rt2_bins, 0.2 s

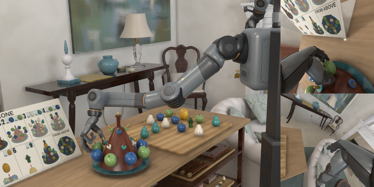R 544 -65 505, 0 0 -100, 100 0 0, 96, tips 17 -13 122, 29 106 123, 6 107 125, -18 107 121. L 104 790 80, -17 -43 -89, 29 -88 37, 51, tips 16 -12 124, 26 -79 125, 6 -79 125, -13 -42 57. Base. Camera -1316 632 645, 97 -3 -23, -4 -100 -4

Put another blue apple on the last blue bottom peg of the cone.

0 128 128 128 128 128 128 0 128 128 128 128 128 128 128 128 128 128 128 128 129 132 136 128 129 130 89 128 129 128 128 125 128 128 126 128 128 129 131 128 128 128
